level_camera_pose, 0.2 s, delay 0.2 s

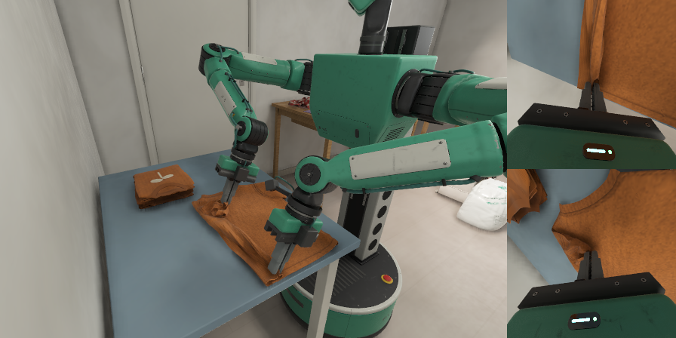R -78 399 610, -35 91 -21, 86 40 32, 2. L 49 409 374, -36 90 -23, 77 43 48, 3. Base. Camera 433, 0 44 90, 100 0 0
R481600402465591479586540532002 L512602344464590477577543548003 B500500500

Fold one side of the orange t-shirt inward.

R481600403465591479586540532004 L512602344464590477577543548004
